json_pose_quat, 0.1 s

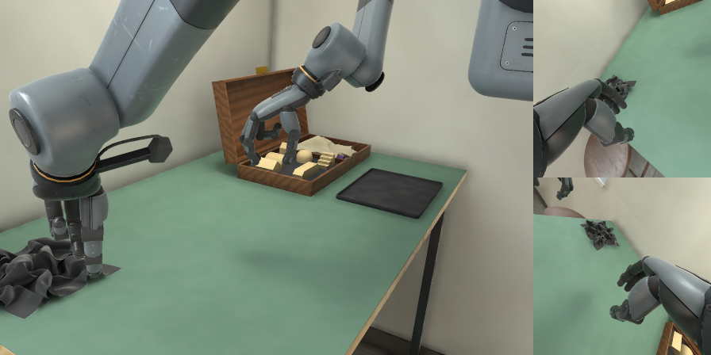R 447 48 970, -1 -1 -100, 91 41 -1, 40, tips 17 18 123, 26 75 125, 6 75 125, -13 40 66. L 483 423 930, -3 0 -100, -85 52 3, 40, tips 17 -19 123, 26 -75 125, 6 -75 125, -13 -40 66. Base. Camera 42 745 1224, 48 -81 -34, -85 -52 4
{"right": {"position": [0.447, 0.048, 0.970], "rotation": [0.001, -0.545, -0.838, 0.008], "gripper": 0.040, "thumb": [0.017, 0.018, 0.123], "index": [0.026, 0.075, 0.125], "middle": [0.006, 0.075, 0.125], "ring": [-0.013, 0.040, 0.066]}, "left": {"position": [0.483, 0.423, 0.930], "rotation": [0.014, 0.488, -0.873, -0.010], "gripper": 0.040, "thumb": [0.017, -0.019, 0.123], "index": [0.026, -0.075, 0.125], "middle": [0.006, -0.075, 0.125], "ring": [-0.013, -0.040, 0.066]}, "base": [0.000, 0.000, 0.000]}

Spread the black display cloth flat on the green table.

{"right": {"position": [0.445, 0.093, 0.960], "rotation": [0.001, -0.505, -0.863, 0.008]}, "left": {"position": [0.476, 0.432, 0.926], "rotation": [0.013, 0.464, -0.886, -0.011], "ring": [-0.013, -0.041, 0.066]}}
